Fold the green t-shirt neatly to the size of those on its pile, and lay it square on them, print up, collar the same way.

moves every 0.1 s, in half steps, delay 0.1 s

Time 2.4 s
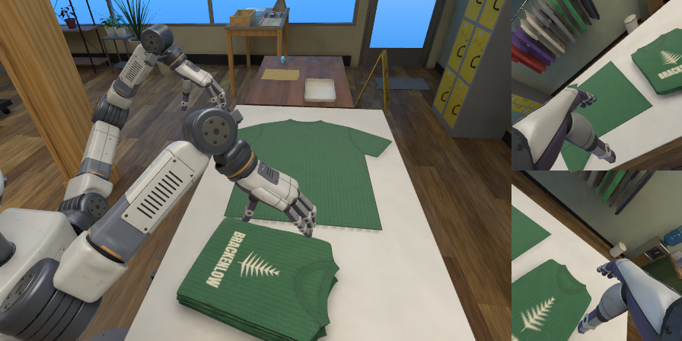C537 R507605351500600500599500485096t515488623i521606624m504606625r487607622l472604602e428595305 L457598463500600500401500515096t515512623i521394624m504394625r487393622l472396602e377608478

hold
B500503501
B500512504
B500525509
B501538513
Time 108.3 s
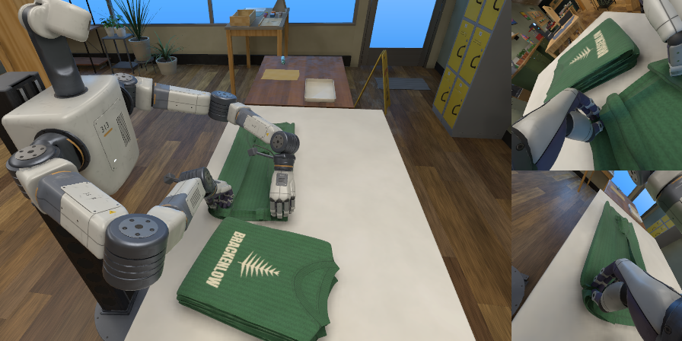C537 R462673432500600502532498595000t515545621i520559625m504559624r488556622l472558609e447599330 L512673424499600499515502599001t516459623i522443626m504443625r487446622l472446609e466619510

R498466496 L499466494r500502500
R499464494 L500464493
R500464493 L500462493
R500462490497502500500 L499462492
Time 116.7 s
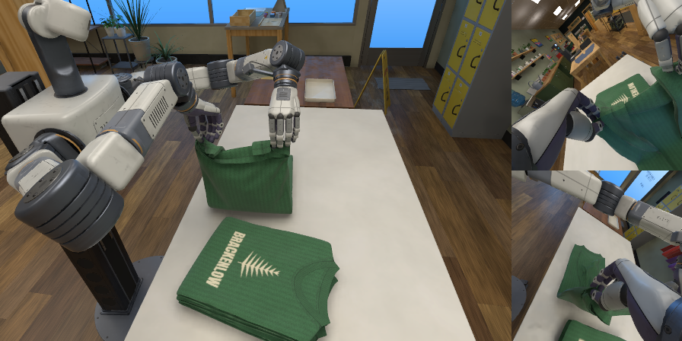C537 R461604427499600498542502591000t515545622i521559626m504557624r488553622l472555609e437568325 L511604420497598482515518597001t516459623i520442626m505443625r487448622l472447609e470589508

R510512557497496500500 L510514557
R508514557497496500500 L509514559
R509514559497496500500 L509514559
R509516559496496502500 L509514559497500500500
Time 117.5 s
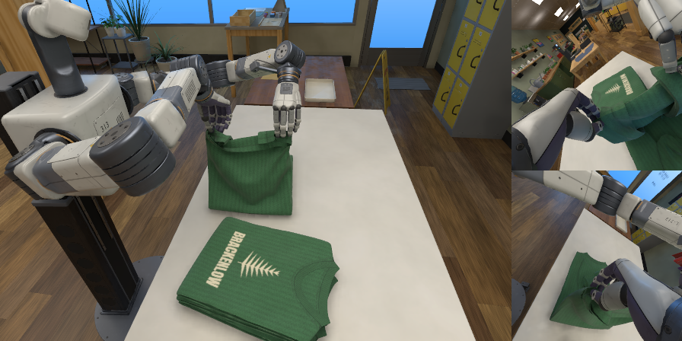C537 R465609449497600493537507593000t515545622i521559626m504557624r488553622l472555609e451564347 L515609441497598481515519597001t516459623i520442626m505443625r487448622l472447609e466594523

R510522561494496501500 L508522560494500501500
R509522559494496501500 L509522559494500501500
R509524556493498503500 L509524556
R508528553495498504500 L508528553496500502500
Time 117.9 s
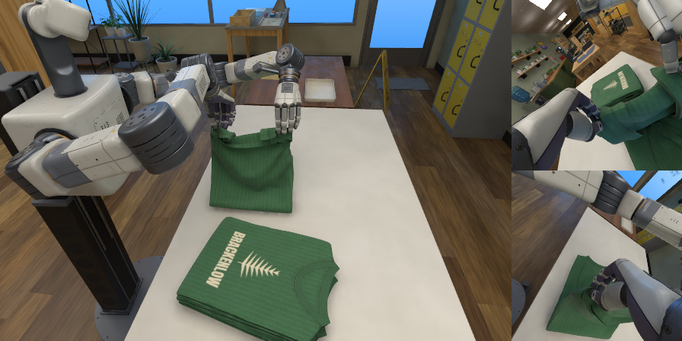C537 R467614462496599488534512593000t515545622i521559626m504557624r488553622l472555609e457564361 L517614455496597477515523596001t516459623i520442626m505443625r487448622l472447609e463598531

R508532553496498502500e513506561 L508532553494500501500
R508534553494498501500 L508536553494500501500
R508538553494498501500 L508538553496500499500
R508542550494498501500 L508542550494500501500
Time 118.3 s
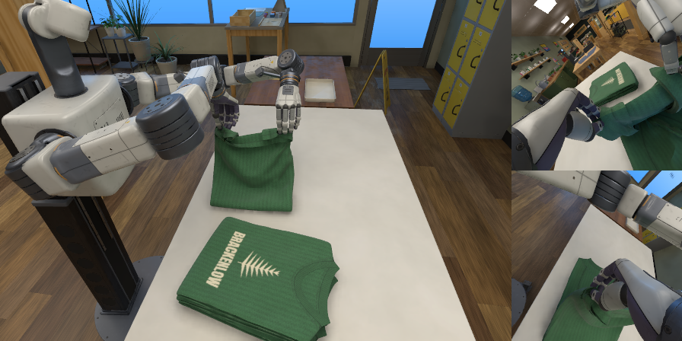C537 R468620473495599484532517593000t515545622i521559626m504557624r488553622l472555609e459566373 L518621465496596474514526595001t516459623i520442626m505443625r487448622l472447609e460603536

R508546547494500501500 L508546547
R507548545494500501500e510534554 L507548545496500502500
R507548542496500502500e512548551 L507548542496500502500
R505548538496498502500e510550547 L506548539494500501500
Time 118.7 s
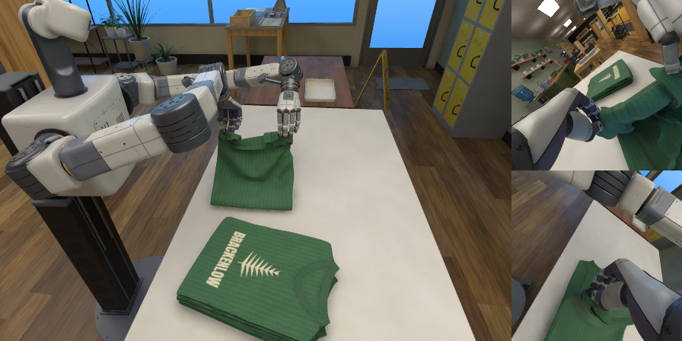C537 R470628481494598481532520593000t515545622i521559626m504557624r488553622l472555609e462570385 L520628473495596471514529595001t516459623i520442626m505443625r487448622l472447609e457607540

R505548534496498502500e508552543 L507548535
R505548531496500499500e506554539 L505548531496500499500
R504546528497500500500 L504546528
R504544525497500500500 L504546525497500500500
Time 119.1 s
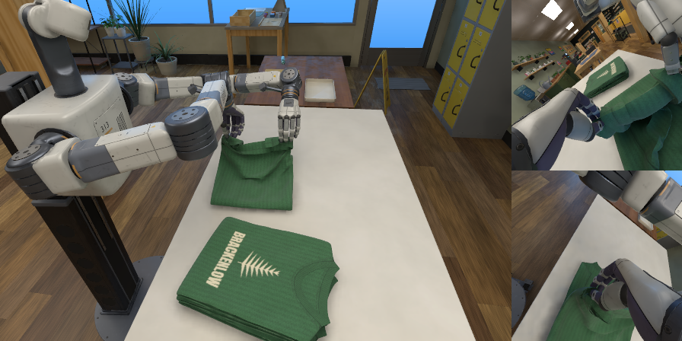C537 R471638488492597477531524592000t515545622i521559626m504557624r488553622l472555609e463581394 L521638480495595468514532594001t516459623i520442626m505443625r487448622l472447609e455612542

R505544524e499538532 L502546524497500500500i500516494
R504544522497502500500e499548529 L502546521497500500500
R501544518e499548522 L503544520497500500500t502479491
R503542517e498530520 L503542517497500500500r500502499e496520495
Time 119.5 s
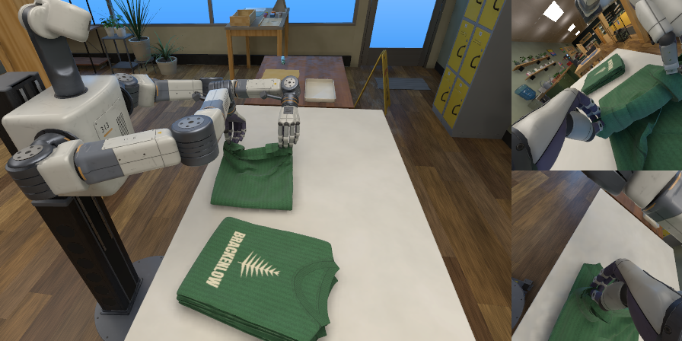C537 R471648493492597475531526591000t515545622i521559626m504557624r488553622l472555609e463589400 L522648486495594466514535593001t516459623i522442626m505443625r487448622l472447609e453616543

R502542514e496524519 L502542514497500500500e496522495
R502542514498500499500e496534519 L501540513l500501500e500516497
R503536512e497542515 L503534512497500500500t502478490e499512494
R500534510499502502500e495538516 L503534510
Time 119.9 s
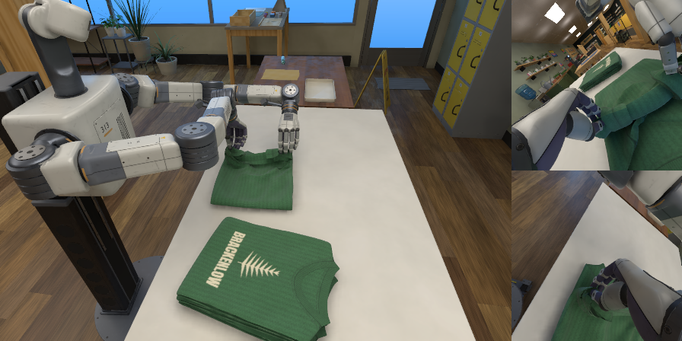C537 R472656496492596475532527591000t515545622i521559626m504557624r488553622l472555609e463596404 L522656488495593464514536592001t516459623i522442626m505443625r487448622l472447609e453619542

R500532507 L500534507
R501530506 L500530507
R500520503 L499520504
hold
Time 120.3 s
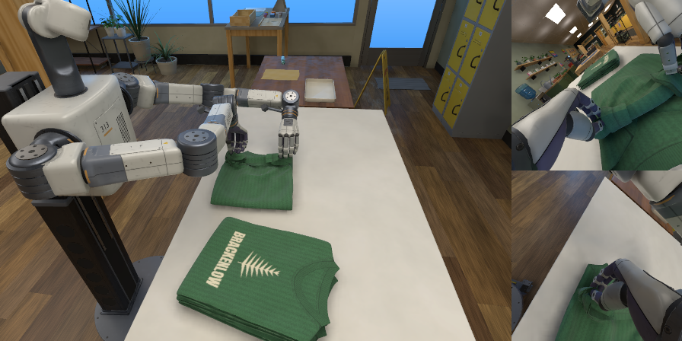C537 R472662498491596474532527591000t515545622i521559626m504557624r488553622l472555609e462602406 L522662490494593463514537592001t516459623i522442626m505443625r487448622l472448609e453621541

hold
hold
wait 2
R502506501 L502504501497500500500
R502510501 L501508498
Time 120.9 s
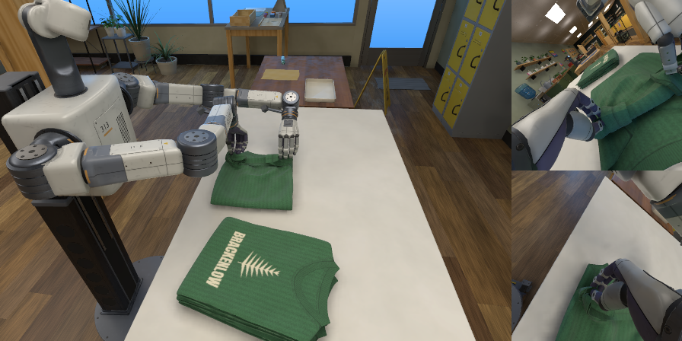C537 R472663498491596474532527591000t515545622i521559626m504557624r488553622l472555609e462602406 L522663490494593463514537592001t516459623i522442626m505443625r487448622l472448609e453622540

R500512503 L501512498
R500512503 L501510498
R500510500498502499500 L501510498
R500508500e498516503
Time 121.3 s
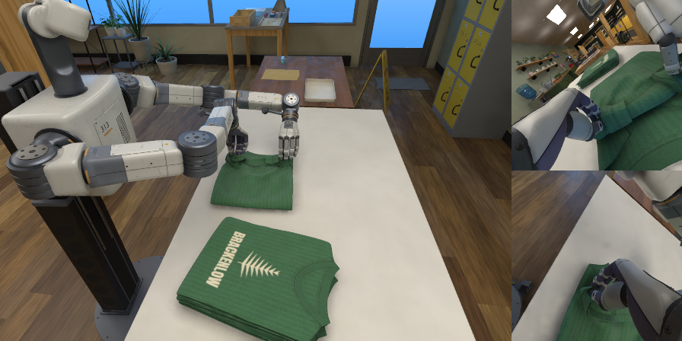C537 R472664498491596474532527591000t515545622i521559626m504557624r488553622l472555609e461603407 L522665490494592462514538591001t516459623i522442626m505443625r487448622l472448609e453622539

L498504499
R500502500t502516493i499487495m500496499 L500502500m500507497
Rt502512495i499489496m500497499 Lt501484494i498513496m500506498r500500499l500498500
Rt501510496i499490496 Lt499497499i498505498m500501499r500495500l500495500
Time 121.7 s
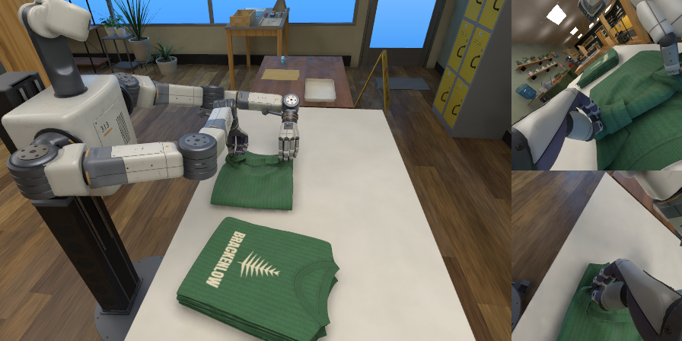C537 R472665498491596474533528590000t515545622i521559626m504557624r488553622l472555609e461605407 L522666490494592462514538591001t516459623i522442626m504443625r487448622l472448609e453623539

R500500500503500500500t501506498i500492498m500499500r500501500l500501500 L500498500503500500500t499505501i499500499m500499500r500493500l501494500
Rt500495501i500499499m500503501r500506500l500506500 Lt499509501i499496499m500496500r501491500l500492500
Rt500488502i500503500m500505501r500509500l500507500 L500498500503500500500t499510501i500494500m500494500l500494500
R498498499503500500500t500487502i500504500r500508500l500508500 L500500500503500500500r500495500l500493500
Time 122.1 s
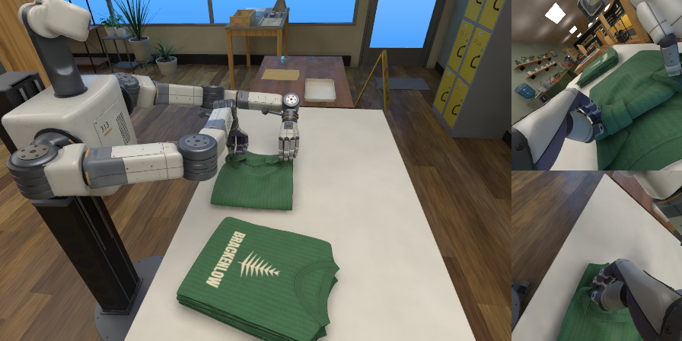C537 R472665498491596475533527591001t515542623i521558625m504559625r488557622l472559609e461605406 L522665490494593463514537592010t515466624i521441625m504440625r488440622l473440609e453623539

Rt500487501i500508500m500506500r500508500l500508500 L500500500503500500500t500505500i500495500m500495500r500495500l500493500
R501498498503500500500t500493500i500505500m500504500r500505500 L500500500506500499500t500504500i500496500m500496500r500495500l500494500
Rt500493500i500506500m500506500r500506500l500506500 L500498497t500505500i500495500m500495500r500494500l500494500
R500498500503500500500i500504500m500505500r500505500l500505500 L500498497506500499500i500496500m500496500
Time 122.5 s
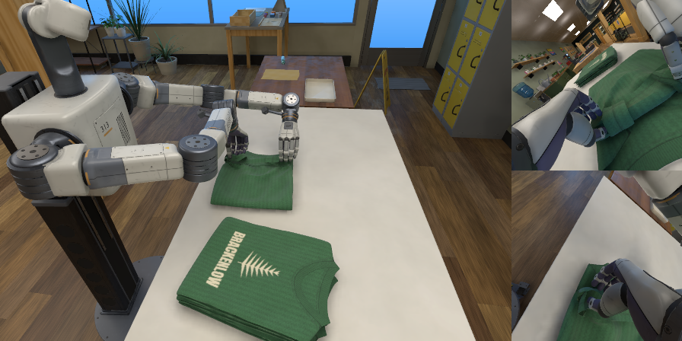C537 R472665498491597477533525591022t515528624i521565625m504565625r488566622l472568609e461605405 L522665490495594466514534593023t515472625i521434626m504434625r488433622l472432609e453622540

R498498499504500498500t500494500i500506500m500506500r500506500l500506500 L500498500t500505500i500495500m500495500r500495500l500495500
L500496500503500500500i500496500l500496500
R501496498504500498500t500495500i500505500m500505500r500504500l500504500 L500494500506500499500t500505500i500495500m500495500r500495500l500495500
R500492500t500495500i500505500m500505500r500505500l500505500 L500490497506498499500t500504500i500496500l500496500
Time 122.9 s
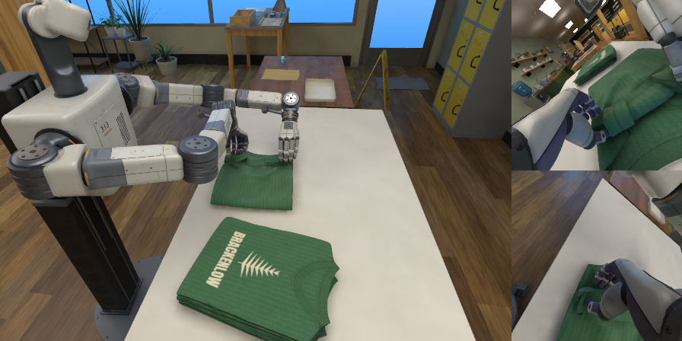C537 R472665498492597478533523591034t515522624i521572625m504572625r488572622l472574609e462606404 L522665489495595468514532594034t515478625i521429626m504429625r488428622l472426609e453621540

R501484498504500498500t500495500 L498484499507498497500t500505500i500496500m500496500r500496500l500496500
R500480497504502498500t500495500i500505500m500504500r500505500l500505500 L497480498508496499500t500504500i500496500m500496500r500496500l500496500
R501476496506504499500i500503500m500503500 L497476498508494499500t500504500i500496500m500496500r500496500l500496500
R501476496506504499500t500495500i500504500m500504500r500504500l500504500 L496476495508494499500t501504500i500496500m500496500r500496500l500496500
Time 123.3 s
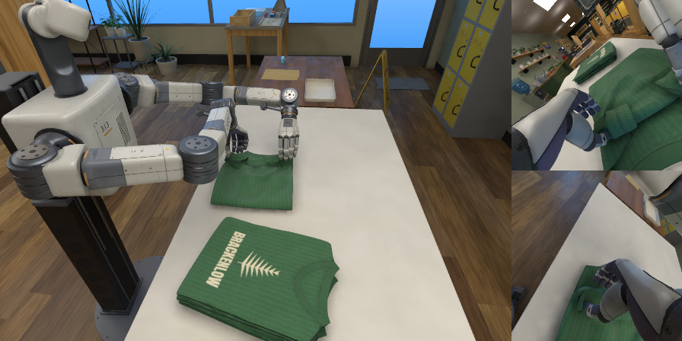C537 R472662498494598481534520592046t515517624i521578625m504577625r488578622l472580609e462604402 L522662489497596474513527596044t514483625i521423626m504423625r488423622l472421610e452620542

R501476496507504497500m500503500 L498476496508494499500t501504500i500496500m500496500r500497500l500496500
R501478496505504496500t500495500i500504500m500504500r500504500l500504500 L496478495510494500500t500505500i500496500m500496500r500496500l500496500
R502484494504504498500 L496484495510492500500i500497500m500497500l500497500
R502490494504504498500t500496500i500505500m500505500r500505500l500504500 L496490495508492499500t500505500i500496500m500496500r500495500l500496500
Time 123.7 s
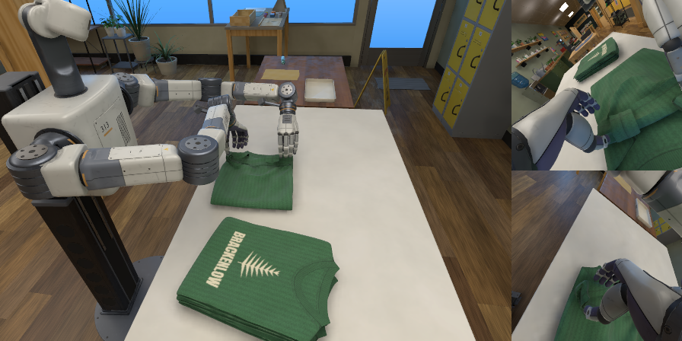C537 R473657497495599485537515591055t515511624i521582625m504582625r488582622l472585609e463602399 L522657489498598480509520598054t515488625i521418626m504418625r488418622l472415610e451617545

R500494493506504499500r500503500l500502500 L496494495507492500500
R501496491506504499500t500496500i500504500m500505500r500504500l500503500 L496496492506492499500t500505500i500495500m500495500r500495500l500496499
R501498488504506498500i500503500 L494498491506492499500
R501500486504506498500t500495500i500504500m500504500r500504500l500504499 L494498488506492499500t500504500i500495500m500495500r500496500l500496499
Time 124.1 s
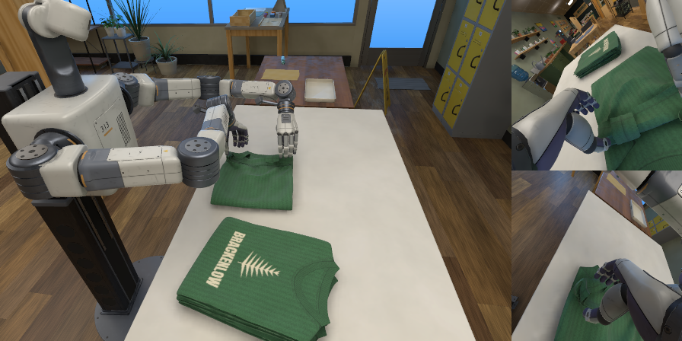C537 R473656495495599489540512591064t515507624i521586625m504587625r488587622l472589609e464602396 L521656487500599484503516599064t515493625i521414626m504414625r487413622l472411609e450615547

R500500483504506498500 L492498487507490500500i500497500m500497500l501498500
R502500480504506498500t500495500i500504500m500504500r500505500l500504498 L493498483507490500500t500504500i500496500m500496500r500496500l500497499
R501500478504506498500 L492500480506490502500
R502500477504506498500t501496500i500504500m500504500r500505500l500504498 L491500479504488501500t500505500i500496500m500496500r500496500l500495498
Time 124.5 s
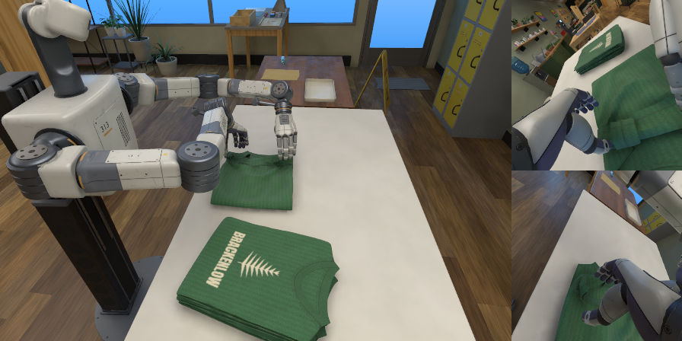C537 R473656492496600492544509589073t514502624i521591626m504591625r487592622l472592608e464602392 L519656485500599489497511599073t515497625i521409626m504409625r487409622l472408608e449615549

R500500476504508498500 L489500477504488501500
R502500474504508498500t500496500i500504500m500504500r500504500l499507497 L489498475506488499500t500504500i500496500m500496500r500496500l500496498
R500498473504508498500t500497500l499506498 L490498473507486500500m500497500
R502498470504508498500t500496500i500505500m500505500r500504500l499506497 L488500472506486502500t500504500i500496500m500495500r500495500l500496498
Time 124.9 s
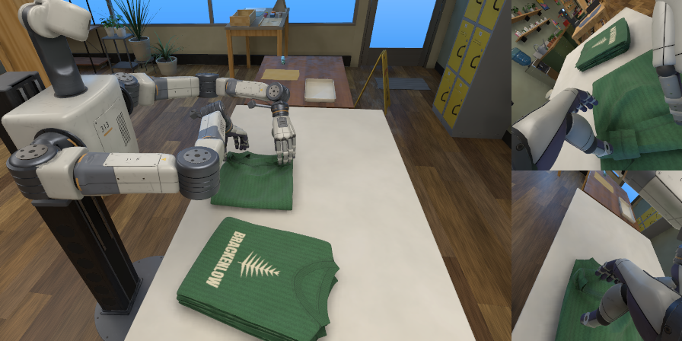C537 R474656487498600495549506587082t515498624i521595626m504595625r487596622l473594607e465602386 L517656480501600493488507599082t515502625i521404626m504405625r487404622l473404607e448614550

R502500467503508500500t500497500 L488500469504486501500
R502500467503510500500t500496500i500504500m501504500r500504500l500504498 L488500469504486501500t500504500i500496500m500496500r500495500l499494497
R501500464504510498500 L489498467504484501500
R501500464502510497500t500496500i500503500m500504500r500504500l500503498 L487498466504484501500t500504499i500496499m500496500r500496500l499495498
